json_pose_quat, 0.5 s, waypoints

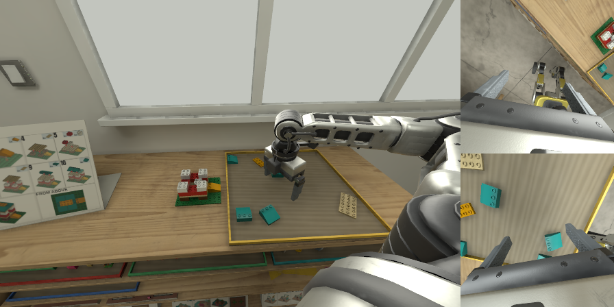R 320 -373 96, 0 -13 -99, -100 6 -1, 110. L 338 221 397, 0 0 -100, 0 -100 0, 110. Base. Head -33 35. Camera 114 -48 457, 69 -45 -57, -54 -84 0
{"right": {"position": [0.320, -0.373, 0.096], "rotation": [0.045, 0.683, -0.727, 0.047], "gripper": 0.110}, "left": {"position": [0.338, 0.221, 0.397], "rotation": [0.000, 1.000, 0.000, 0.000], "gripper": 0.110}, "base": [0.000, 0.000, 0.000], "head": [-0.576, 0.610]}

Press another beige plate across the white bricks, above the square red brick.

{"right": {"position": [0.248, -0.471, 0.083], "rotation": [0.026, 0.422, -0.906, 0.016]}, "left": {"rotation": [0.000, 1.000, 0.000, 0.001]}}
